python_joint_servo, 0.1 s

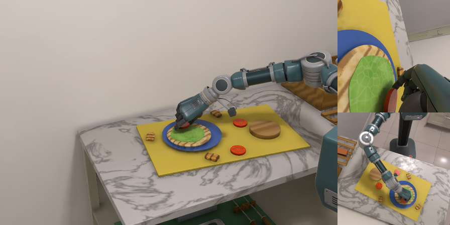R joints 94 32 -111 68 121 -28 -73, 732 -84 48, 53 -7 -84, 13 99 0, 33, tips 15 14 124, 15 80 125, 6 44 72, -10 40 64, -21 39 57. Torso joints 657. Base. Camera -252 973 920, 62 -61 -49, -71 -70 -1
arm.servo_j([1.638, 0.561, -1.940, 1.195, 2.103, -0.486, -1.277])
arm.gripper.move(0.033)
arm.move_thumb(0.015, 0.014, 0.124)
arm.move_index(0.015, 0.080, 0.125)
arm.move_middle(0.006, 0.044, 0.072)
arm.move_ring(-0.010, 0.040, 0.064)
arm.move_little(-0.021, 0.039, 0.057)
torso.move(0.657)
base.move(0.000, 0.000, 0.000)

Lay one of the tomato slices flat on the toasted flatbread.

arm.servo_j([1.619, 0.558, -1.932, 1.187, 2.099, -0.478, -1.287])
arm.gripper.move(0.029)
arm.move_thumb(0.015, 0.015, 0.124)
arm.move_index(0.015, 0.079, 0.125)
arm.move_ring(-0.010, 0.040, 0.063)
arm.move_little(-0.021, 0.039, 0.058)
